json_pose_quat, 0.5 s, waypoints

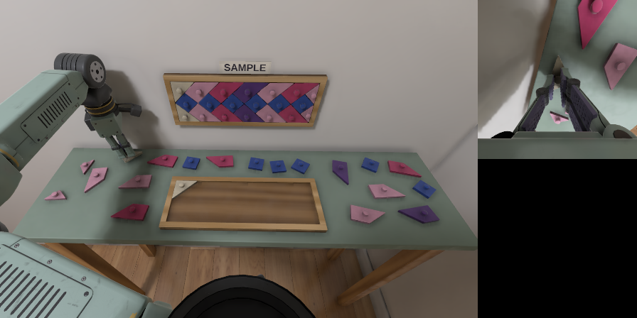R 695 348 34, 3 0 -100, -94 -35 -3, 10. Base. Camera 235 2 510, 67 2 -74, 3 -100 0
{"arm": {"position": [0.695, 0.348, 0.034], "rotation": [0.010, -0.820, 0.572, -0.013], "gripper": 0.010}, "base": [0.000, 0.000, 0.000]}

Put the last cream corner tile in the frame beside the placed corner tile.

{"arm": {"position": [0.637, 0.296, 0.074], "rotation": [0.009, -0.748, 0.663, -0.016], "gripper": 0.000}}
